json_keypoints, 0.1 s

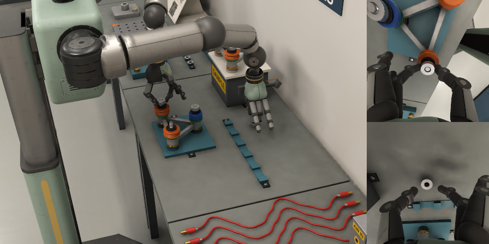R 626 1 47, 1 0 -100, 1 -100 0, 41, tips 0 -30 145, 23 101 131, 0 29 146, -23 100 131. L 317 105 120, 1 -1 -100, -98 -22 -1, 24, tips 0 21 145, 23 -78 145, 0 -20 146, -23 -78 145. Base. Camera 45 -1434 1067, 18 81 -56, 96 -26 -6
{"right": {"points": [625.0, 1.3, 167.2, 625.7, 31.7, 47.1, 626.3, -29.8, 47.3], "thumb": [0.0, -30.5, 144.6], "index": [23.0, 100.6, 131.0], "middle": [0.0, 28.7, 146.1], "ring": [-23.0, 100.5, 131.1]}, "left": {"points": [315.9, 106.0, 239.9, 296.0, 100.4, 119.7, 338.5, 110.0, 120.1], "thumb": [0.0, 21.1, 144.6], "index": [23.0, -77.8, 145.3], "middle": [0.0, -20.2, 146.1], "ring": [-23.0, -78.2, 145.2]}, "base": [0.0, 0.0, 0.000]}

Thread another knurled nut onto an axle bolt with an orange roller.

{"right": {"points": [625.2, 1.5, 166.9, 625.9, 31.5, 46.8, 626.5, -29.5, 47.0], "thumb": [0.0, -30.2, 144.6], "index": [23.0, 103.5, 129.0], "middle": [0.0, 28.5, 146.1], "ring": [-23.0, 103.9, 127.7]}, "left": {"points": [316.9, 106.5, 238.4, 295.4, 106.7, 118.4, 339.3, 105.5, 118.5], "thumb": [0.0, 22.1, 144.6], "index": [23.0, -77.7, 145.3], "middle": [0.0, -20.7, 146.6], "ring": [-23.0, -77.8, 145.3]}, "base": [0.0, -0.1, 0.000]}
